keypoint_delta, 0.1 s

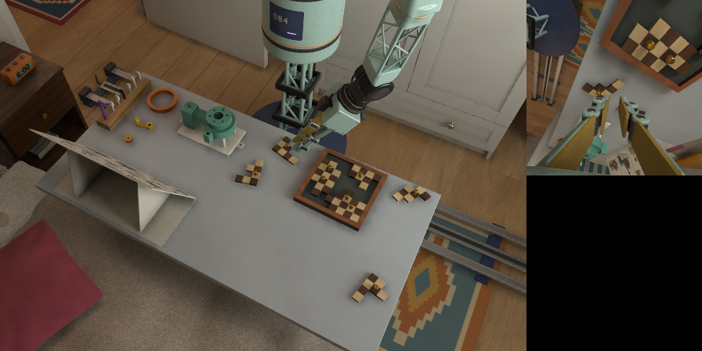R 100 1257 982, -54 84 4, -10 -2 -100, 20. Camera 1350, -1 83 56, 100 1 0

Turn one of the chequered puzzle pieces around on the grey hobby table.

R471506522510500518501502519
